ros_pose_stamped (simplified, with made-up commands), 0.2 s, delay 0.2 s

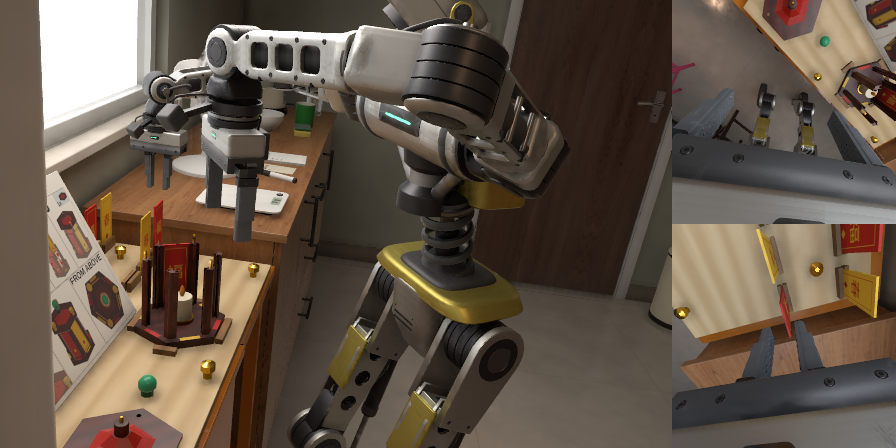R 365 -518 915, -1 0 -100, 83 -56 -1, 25. L 416 88 1073, 0 0 -100, 0 -100 0, 110. Base. Camera 681 840 1373, -47 -81 -35, -88 45 12
right_pose: {position: {x: 0.3647, y: -0.5177, z: 0.9151}, orientation: {x: -0.884, y: -0.468, z: 0.002, w: 0.003}}
right_gripper: {position: 0.0250}
left_pose: {position: {x: 0.4157, y: 0.0885, z: 1.0726}, orientation: {x: 1.000, y: 0.000, z: 0.000, w: 0.000}}
left_gripper: {position: 0.1100}
base: {forward: 0.0000, left: 0.0000, turn_left: 0.000}

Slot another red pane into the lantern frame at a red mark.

right_pose: {position: {x: 0.3636, y: -0.5248, z: 0.8938}, orientation: {x: -0.873, y: -0.487, z: 0.002, w: 0.000}}
left_pose: {position: {x: 0.4158, y: 0.0886, z: 1.0725}, orientation: {x: 1.000, y: 0.000, z: 0.000, w: 0.000}}
